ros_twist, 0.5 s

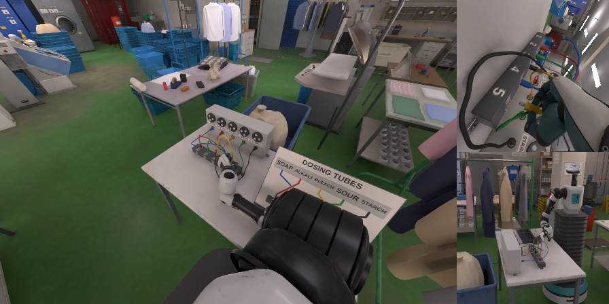R 399 -506 905, 6 -93 -37, 100 7 -2, 2, tips 17 34 106, 18 57 108, 6 46 62, -10 43 56, -22 42 51. Base. Head -49 44. Camera 48 -66 1515, 47 -54 -70, -75 -66 0

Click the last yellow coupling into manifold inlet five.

twist: {linear: {x: -0.004, y: -0.032, z: -0.009}, angular: {x: 0.01, y: -0.03, z: 0.04}}
gripper: {position: 0.000}
thumb: {thumb_x: 0.000, thumb_y: 0.000, thumb_z: 0.000}
index: {index_x: 0.000, index_y: 0.000, index_z: 0.000}
middle: {middle_x: 0.000, middle_y: 0.000, middle_z: 0.000}
ring: {ring_x: 0.000, ring_y: 0.000, ring_z: 0.000}
little: {little_x: 0.000, little_y: 0.000, little_z: 0.000}
cmd_vel: {linear: {x: 0.000, y: 0.000}, angular: {z: 0.000}}
head: {pan: 0.00, tilt: 0.00}
